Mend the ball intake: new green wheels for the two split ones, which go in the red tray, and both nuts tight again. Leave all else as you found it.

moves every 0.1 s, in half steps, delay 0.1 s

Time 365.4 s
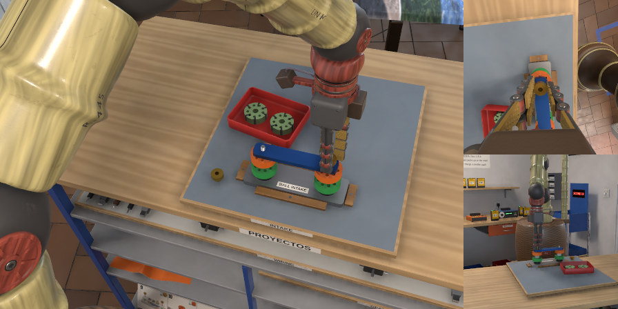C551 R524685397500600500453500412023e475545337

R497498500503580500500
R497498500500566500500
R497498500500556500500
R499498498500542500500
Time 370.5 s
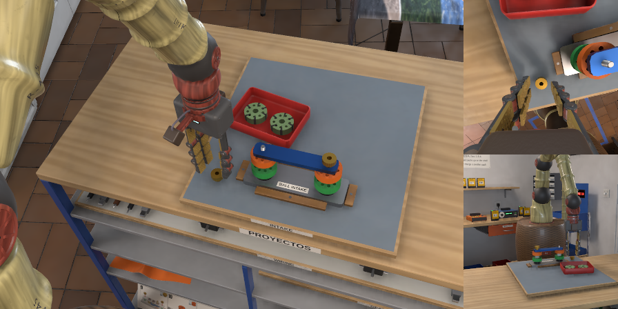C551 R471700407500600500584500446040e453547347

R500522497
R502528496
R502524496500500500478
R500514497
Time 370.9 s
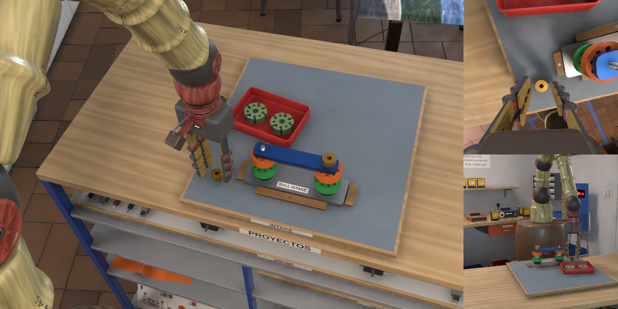C551 R471704407500600500584500447040e453549350

R500504497
hold
hold
hold
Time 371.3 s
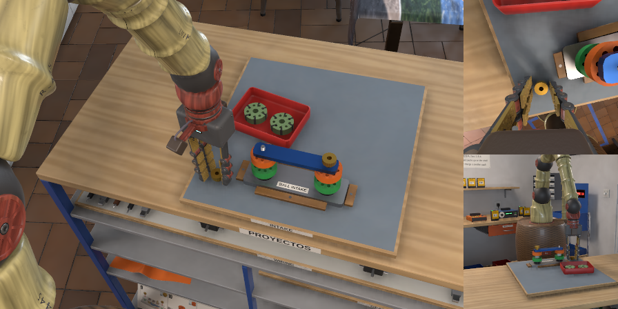C551 R471707407500600500585500447030e454551351

hold
hold
R500496497500500500493
hold
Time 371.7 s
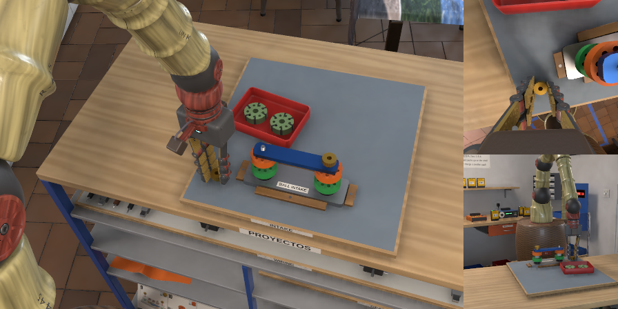C551 R471706407500600500585500447023e454551351

hold
hold
hold
R503496498
hold
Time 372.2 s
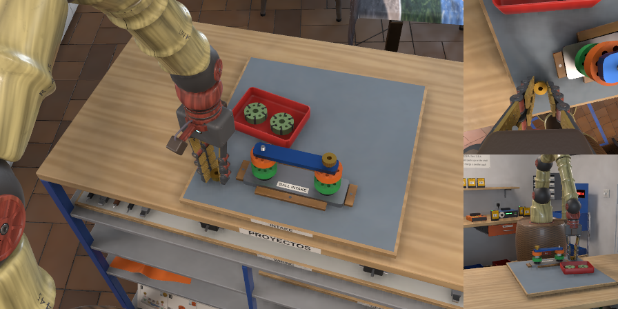C551 R471706407500600500585499447023e454550351

hold
hold
R500486497
R500472497503492500500
R505454496502452499500
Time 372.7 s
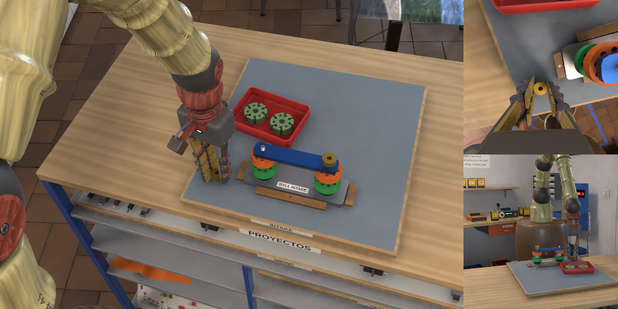C551 R471706407500600499585499447023e454550350

R510442497500410500500
R522432499498384501500
R532428498498380501500
R540430497499378498500
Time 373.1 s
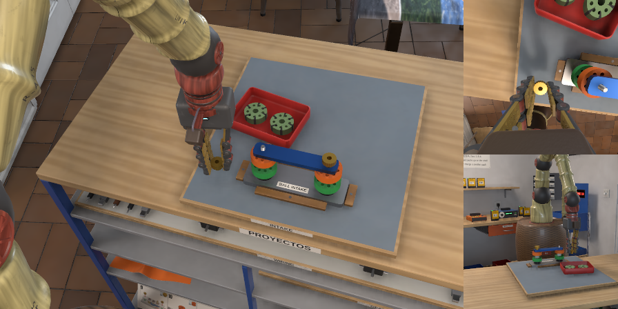C551 R473695407500600500600500496023e453544344

R546432497500378497500
R549436498499378498500
R549440498499378498500
R549448498499378498500
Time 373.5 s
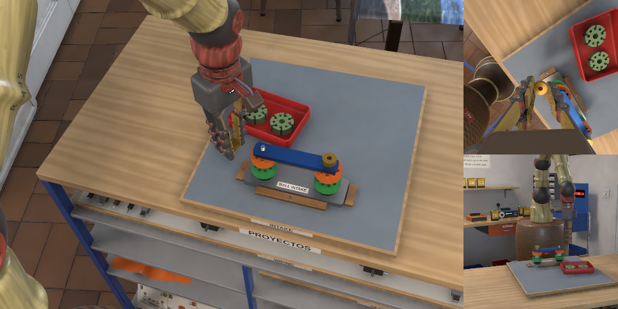C551 R482682407500600500568500573023e454539338

R545458496500378500500
R540468497500378500500
R533476497499378498500
R524486499500378497500
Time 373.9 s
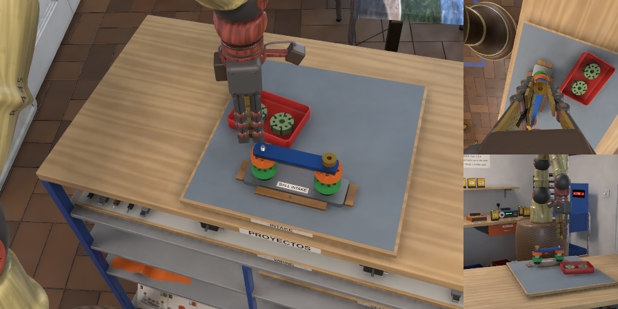C551 R491674407500600500490500599023e457537334

R516494498502386499500
R508498497500426500500
R505496496500470500500
R500496497
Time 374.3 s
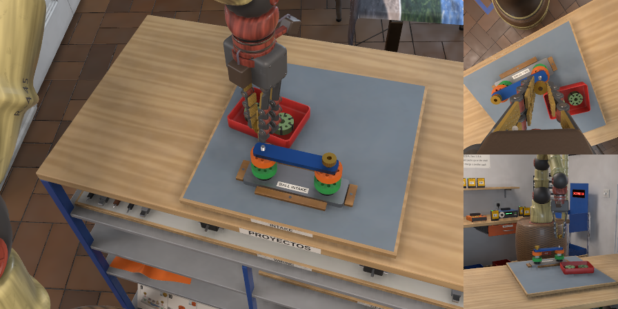C551 R495672408500600500425500567023e458537334

R500496497
hold
hold
R500510497
R500526497
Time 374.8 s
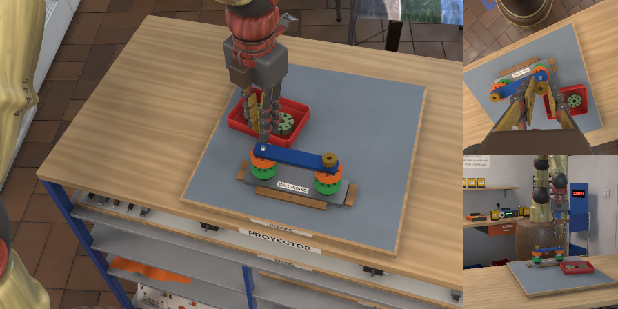C551 R495672408500600500424500565023e458537334

R500540497
R500542497
R500536497
R500524497
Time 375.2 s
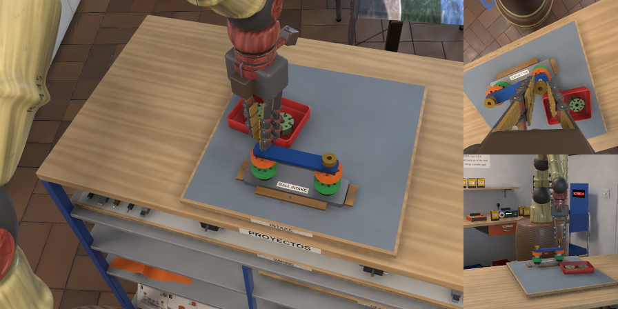C551 R495680408500600500424500565023e460540338

R500512497
hold
hold
hold
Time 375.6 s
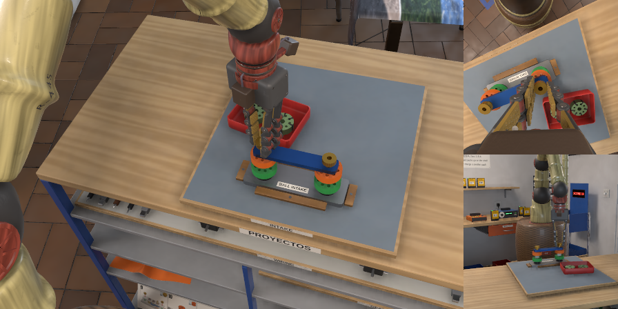C551 R495684407500600500424500565023e461542340

hold
hold
R500496497500550500500
R502496496500600500500
R502496496501624502500
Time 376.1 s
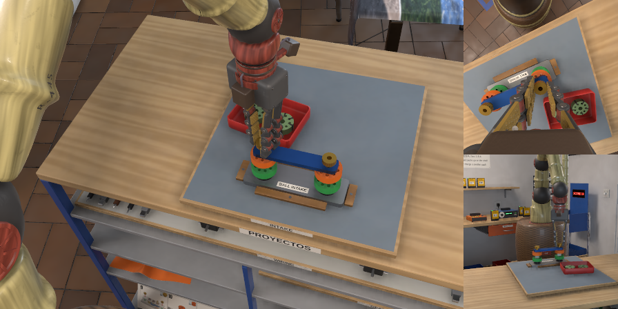C551 R495684407500600500432500573023e461542340

R501496494501626502500
R501496494500626500500
R499496496500628500500
R499496496501628502500
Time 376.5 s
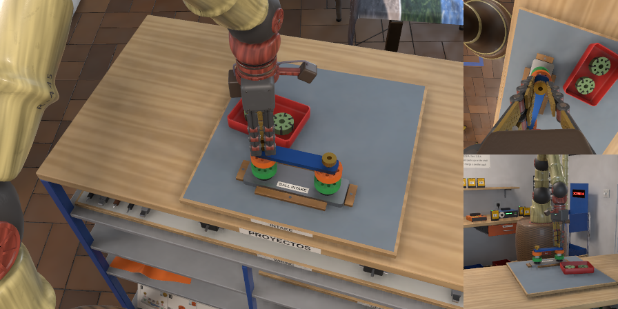C551 R495684407500600500513500599023e461542340

R499496496501628502500
R499496496501626502500
R499496496500626500500
R499496496500628500500
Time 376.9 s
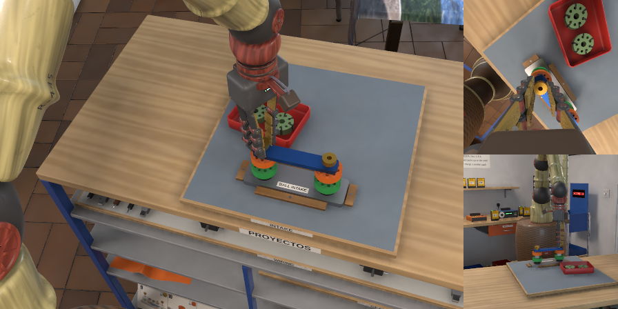C551 R495684407500600500585500552023e461542339

R498496497501628502500
R498496497501628502500
R498496497500626500500
R499496498500626500500
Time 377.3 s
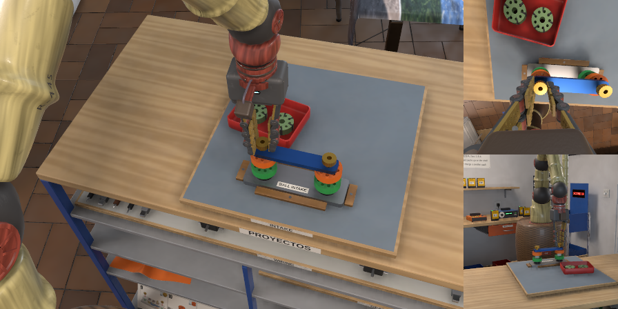C551 R495684407500600500594500466023e461542339

R499496498501628502500
R499496498503628500500
R499496498503628500500
R499496498501626502500
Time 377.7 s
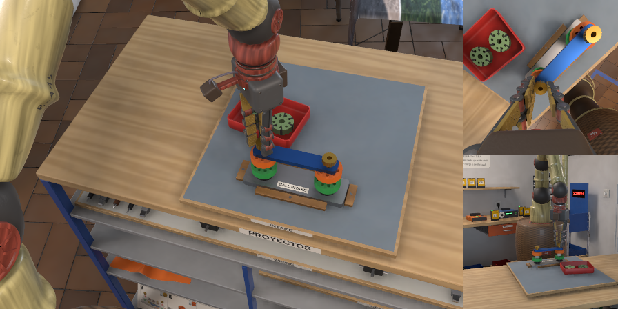C551 R495684407500600500532500405023e461542340

R500496500501626502500
R502496499503628500500
R502496499502628499500
R502496499500628500500
